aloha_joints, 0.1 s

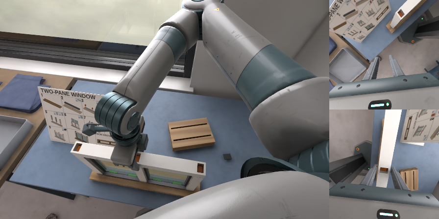R joints 92 12 -104 139 81 -80 70, 323 -16 285, -1 -1 -100, 84 -54 0, 52. L joints 86 67 -75 128 96 -100 -6, 461 351 404, 0 0 -100, -92 -39 0, 39. Torso joints 873. Base. Head -23 54. Camera 123 -26 808, 54 -23 -81, -39 -92 0
[1.501, 1.174, -1.307, 2.227, 1.669, -1.743, -0.108, 0.30, 1.597, 0.209, -1.824, 2.420, 1.409, -1.393, 1.218, 0.40, 0.873, 0.000, 0.000, 0.000, -0.400, 0.942]

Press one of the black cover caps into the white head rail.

[1.501, 1.174, -1.307, 2.227, 1.669, -1.743, -0.108, 0.30, 1.624, 0.207, -1.798, 2.436, 1.437, -1.399, 1.230, 0.40, 0.873, 0.000, 0.000, 0.000, -0.399, 0.942]
